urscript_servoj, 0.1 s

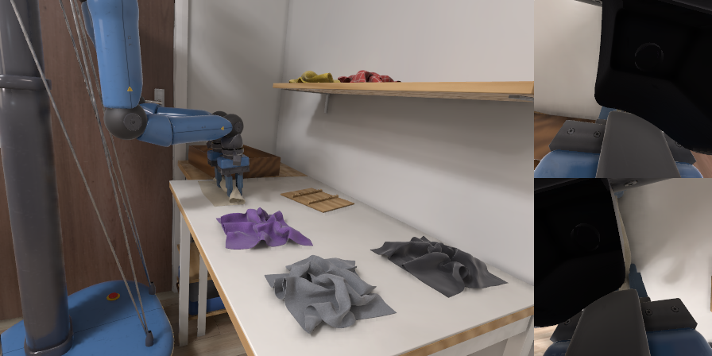R joints -9 -4 98 -2 -88 -73, 429 -167 17, 10 -1 -99, 98 -14 10, 23. L joints -38 12 79 -3 -86 -60, 444 -49 17, 11 -1 -99, -98 14 -11, 22. Torso joints 703. Base. Camera -46 -1047 336, 55 80 -25, 83 -54 8
servoj([-0.1587, -0.0720, 1.7152, -0.0308, -1.5440, -1.2671]) # right
rq_move(193) # right
servoj([-0.6588, 0.2080, 1.3801, -0.0585, -1.4961, -1.0492]) # left
rq_move(194) # left
set_torso([0.703])
set_base([0.000, 0.000, 0.0000])

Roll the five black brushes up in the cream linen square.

servoj([-0.1845, -0.1412, 1.7776, -0.0776, -1.4118, -1.2467]) # right
rq_move(200) # right
servoj([-0.6887, 0.1404, 1.4623, -0.1277, -1.3978, -1.0195]) # left
rq_move(200) # left
